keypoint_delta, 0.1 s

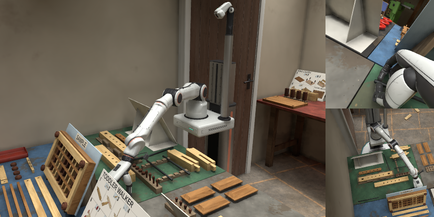R -198 836 1238, 14 97 -22, -80 -2 -60, 0, tips 24 52 154, 27 79 157, 10 64 89, -14 61 79, -31 59 72. Base. Camera 1595, 0 29 96, 100 0 0

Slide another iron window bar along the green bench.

R500500501504499502497499497t500497500i500502500m500499501r500501500l501500500 B500500500
